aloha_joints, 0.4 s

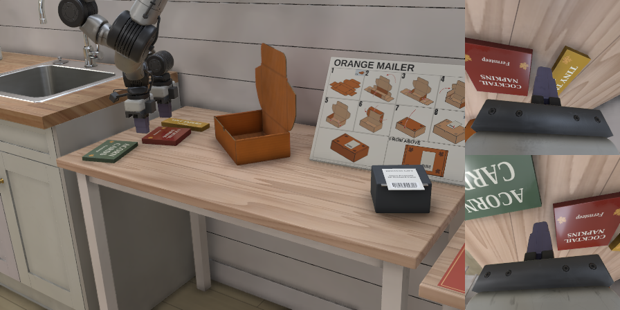R joints -37 -5 -56 80 -36 -65 117, -67 95 839, 0 0 -100, 78 62 0, 0. L joints -32 31 -41 107 -2 -64 -1, 61 197 838, 0 0 -100, 79 62 1, 0. Torso joints 618. Base. Camera -692 -1498 1395, 48 80 -36, 85 -53 -6
[-0.561, 0.542, -0.716, 1.870, -0.028, -1.111, -0.023, 0.00, -0.646, -0.096, -0.975, 1.388, -0.635, -1.140, 2.039, 0.00, 0.618, 0.000, 0.000, 0.000]

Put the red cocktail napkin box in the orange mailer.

[-0.462, 0.577, -0.846, 1.807, -0.015, -1.084, 0.086, 0.00, -0.616, -0.102, -0.958, 1.332, -0.621, -1.103, 2.045, 0.00, 0.618, 0.000, 0.000, 0.000]
